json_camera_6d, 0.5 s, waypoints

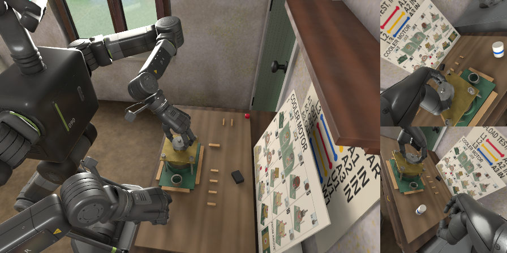R -93 221 606, 3 71 70, 89 -34 31, 9, tips 17 30 106, 18 65 108, 6 43 74, -10 40 66, -21 39 59. L -37 53 823, 10 68 73, -88 -28 38, 38, tips 15 -20 124, 24 -73 125, 6 -73 125, -10 -43 56, -22 -41 51. Base. Camera 744, -3 -71 -70
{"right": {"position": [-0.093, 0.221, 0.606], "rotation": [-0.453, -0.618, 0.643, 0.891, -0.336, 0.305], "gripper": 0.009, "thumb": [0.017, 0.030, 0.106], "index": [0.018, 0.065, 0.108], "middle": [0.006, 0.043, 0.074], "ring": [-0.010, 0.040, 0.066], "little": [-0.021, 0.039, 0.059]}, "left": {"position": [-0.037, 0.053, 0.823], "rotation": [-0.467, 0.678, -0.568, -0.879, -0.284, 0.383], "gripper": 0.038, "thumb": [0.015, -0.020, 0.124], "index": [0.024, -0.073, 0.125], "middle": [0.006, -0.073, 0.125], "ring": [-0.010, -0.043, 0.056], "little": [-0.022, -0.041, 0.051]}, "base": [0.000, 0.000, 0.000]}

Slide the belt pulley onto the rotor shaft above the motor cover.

{"right": {"position": [-0.093, 0.222, 0.606], "rotation": [-0.453, -0.618, 0.643, 0.891, -0.336, 0.306], "gripper": 0.009, "thumb": [0.017, 0.030, 0.106], "index": [0.018, 0.065, 0.108], "middle": [0.006, 0.043, 0.074], "ring": [-0.010, 0.040, 0.065], "little": [-0.021, 0.039, 0.059]}, "left": {"position": [-0.037, 0.054, 0.824], "rotation": [-0.467, 0.678, -0.568, -0.879, -0.286, 0.381], "gripper": 0.060, "thumb": [0.015, -0.009, 0.124], "index": [0.024, -0.085, 0.125], "middle": [0.006, -0.083, 0.126], "ring": [-0.010, -0.041, 0.062], "little": [-0.021, -0.040, 0.056]}, "base": [0.000, 0.000, 0.000]}
